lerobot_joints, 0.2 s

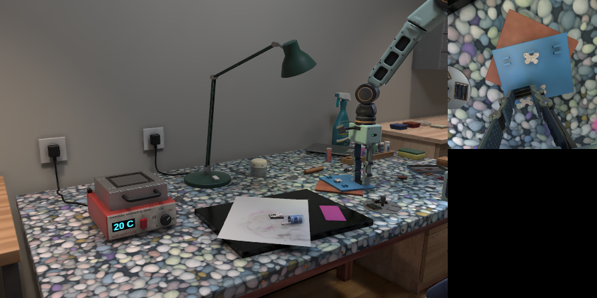R joints -5 24 14 125 -11 32 -49, 397 112 790, -1 0 -100, 97 -24 -1, 36. Torso joints 262. Base. Camera -431 1159 1176, 83 -51 -22, -52 -85 0
{"j1.pos": -4.8, "j2.pos": 24.4, "j3.pos": 13.9, "j4.pos": 125.2, "j5.pos": -10.9, "j6.pos": 32.1, "j7.pos": -49.4, "grip.pos": 26, "t1.pos": 261.6, "forward.pos": 0.0, "left.pos": 0.0, "turn_left.pos": 0.0}

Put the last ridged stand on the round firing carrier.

{"j1.pos": -4.5, "j2.pos": 23.8, "j3.pos": 14.6, "j4.pos": 124.8, "j5.pos": -11.0, "j6.pos": 33.1, "j7.pos": -50.8, "grip.pos": 23, "t1.pos": 261.6, "forward.pos": 0.1, "left.pos": -0.2, "turn_left.pos": 0.0}
